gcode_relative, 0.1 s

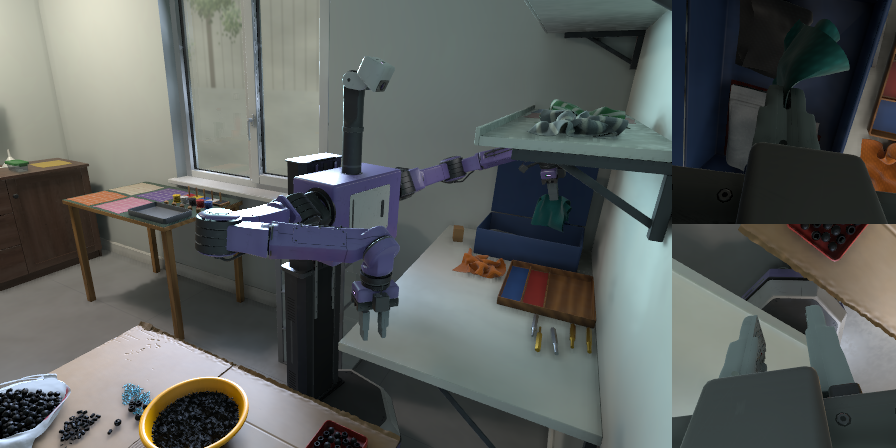R 380 -306 111, 0 0 -100, -54 -84 0, 33. L 476 671 264, 21 30 -93, 17 -95 -26, 3. Base. Camera 842 -967 651, -62 71 -33, 75 67 2

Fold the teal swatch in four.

T2 G91 G1 X-2.7 Y-19.4 Z-0.8 A-0.6 B-0.1 C0.0 S5.0
